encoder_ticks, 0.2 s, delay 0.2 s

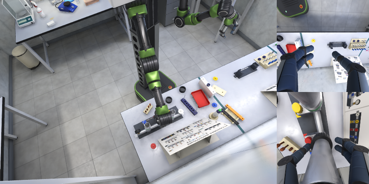R joints 26 37 31 -3 -107 -4, 527 -446 112, 2 -1 -100, 92 -38 2, 62, tips 0 -40 145, 12 39 147, -12 39 146. L joints 5 -3 135 -38 -98 -129, 449 323 386, 19 6 -98, 34 93 12, 48, tips 0 33 145, 12 -32 147, -12 -32 146. Torso joints 831. Base. Camera 764 -712 1218, -42 24 -87, 65 75 -10
2348,2474,2403,2019,829,2003,62,0,-40,145,12,39,147,-12,39,146,2102,2014,3583,1618,937,579,48,0,33,145,12,-32,147,-12,-32,146,831,0,0,2048

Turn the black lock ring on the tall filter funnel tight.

2278,2360,2601,1676,935,1413,62,0,-40,145,12,40,147,-12,39,146,2102,2014,3583,1618,937,579,48,0,34,145,12,-32,147,-12,-33,146,831,0,0,2048
